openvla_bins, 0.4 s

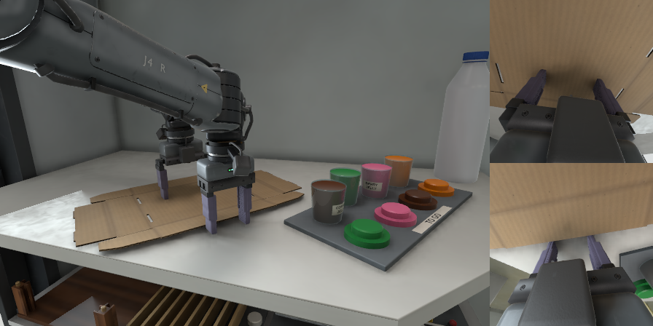R -32 109 546, 2 96 27, 86 -16 49, 60. L -150 65 720, 3 96 26, -84 17 -52, 94. Base. Camera 265, -3 -96 -27

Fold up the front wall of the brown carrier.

123 115 133 128 128 128 163 129 128 126 128 128 128 255 128 128 128
